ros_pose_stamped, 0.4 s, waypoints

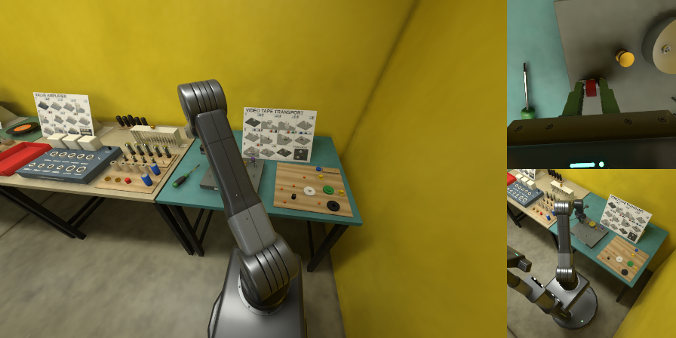R 577 323 905, 0 0 -100, -5 -100 0, 23. Base. Head 8 43. Camera -86 14 1527, 72 10 -69, 14 -99 0
pose: {position: {x: 0.5767, y: 0.3234, z: 0.9045}, orientation: {x: -1.000, y: 0.027, z: 0.002, w: 0.000}}
gripper: {position: 0.0230}
base: {forward: 0.0000, left: 0.0000, turn_left: 0.000}
head: {pan: 0.141, tilt: 0.759}

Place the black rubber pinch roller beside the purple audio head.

pose: {position: {x: 0.5690, y: 0.3136, z: 0.9390}, orientation: {x: -1.000, y: 0.014, z: 0.000, w: 0.000}}
base: {forward: 0.0001, left: -0.0001, turn_left: 0.000}
